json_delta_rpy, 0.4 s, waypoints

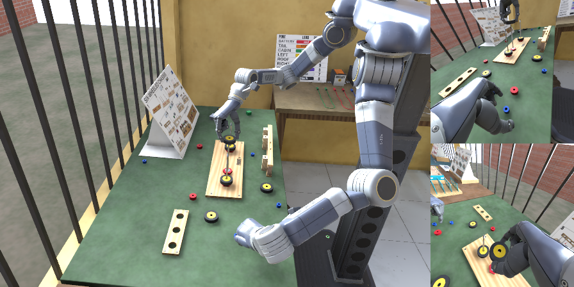R 468 50 170, -19 38 -91, 86 50 3, 30, tips 15 14 124, 15 72 125, 6 45 63, -10 43 56, -22 42 50. L 350 399 34, -26 -33 -91, -71 70 -5, 40, tips 15 -10 125, 15 -84 126, 6 -44 74, -10 -41 66, -22 -39 59. Base. Camera 424 1051 776, 8 -84 -53, -99 -10 1

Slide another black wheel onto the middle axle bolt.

{"right": {"position": {"x": 0.3, "y": -2.0, "z": -0.3}, "grip": 0.15, "thumb": {"thumb_x": 0.0, "thumb_y": 8.8, "thumb_z": -0.7}, "index": {"index_x": 0.8, "index_y": -8.1, "index_z": -1.4}, "middle": {"middle_x": 0.0, "middle_y": -0.8, "middle_z": 0.6}, "ring": {"ring_x": 0.2, "ring_y": -0.5, "ring_z": 0.1}, "little": {"little_x": 0.6, "little_y": -0.5, "little_z": 0.8}}, "left": {"position": {"x": -0.4, "y": -1.7, "z": 0.2}, "thumb": {"thumb_x": -0.1, "thumb_y": -0.1, "thumb_z": 0.0}, "index": {"index_x": 0.0, "index_y": -0.2, "index_z": 0.0}, "middle": {"middle_x": 0.0, "middle_y": 0.0, "middle_z": 0.1}, "ring": {"ring_x": 0.0, "ring_y": 0.0, "ring_z": -0.4}, "little": {"little_x": 0.2, "little_y": 0.0, "little_z": 0.1}}, "base": {"forward": -0.1, "left": -0.1, "turn_left": 0.0}}
